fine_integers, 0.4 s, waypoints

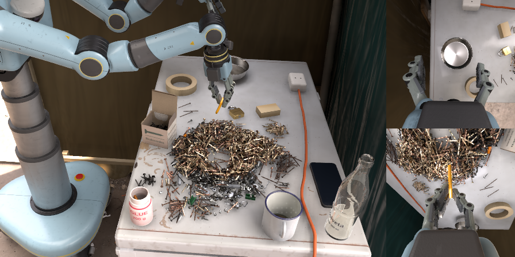R 695 -139 115, 18 7 -98, -94 29 -15, 5. L 676 241 199, 50 0 -86, 0 -100 0, 104. Camera 660 -1060 743, -4 78 -63, 100 7 2
69469,-13896,11547,-17668,23670,-775,526,67609,24087,19919,-30305,12,-8158,10400

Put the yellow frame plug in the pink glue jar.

62268,-28006,14919,-13587,21505,2047,0,67587,24063,19946,-30295,11,-8168,10400
